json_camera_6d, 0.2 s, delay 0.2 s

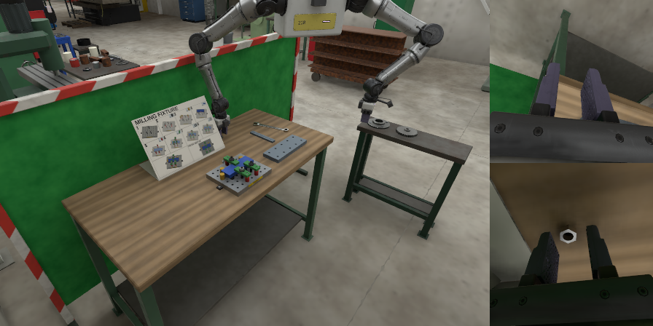R -134 -175 1710, 0 82 57, 68 -42 60, 35. L 640 -236 1566, 1 82 57, -45 51 -73, 28. Base. Camera 1739, -1 -82 -57
{"right": {"position": [-0.134, -0.175, 1.710], "rotation": [-0.733, -0.386, 0.560, 0.680, -0.418, 0.602], "gripper": 0.035}, "left": {"position": [0.640, -0.236, 1.566], "rotation": [0.895, 0.249, -0.371, -0.446, 0.513, -0.733], "gripper": 0.028}, "base": [0.000, 0.000, 0.000]}

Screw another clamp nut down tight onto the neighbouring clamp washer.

{"right": {"position": [-0.137, -0.159, 1.718], "rotation": [-0.717, -0.392, 0.577, 0.697, -0.403, 0.593], "gripper": 0.035}, "left": {"position": [0.639, -0.236, 1.566], "rotation": [0.895, 0.249, -0.371, -0.447, 0.513, -0.733], "gripper": 0.028}, "base": [0.000, 0.000, 0.000]}
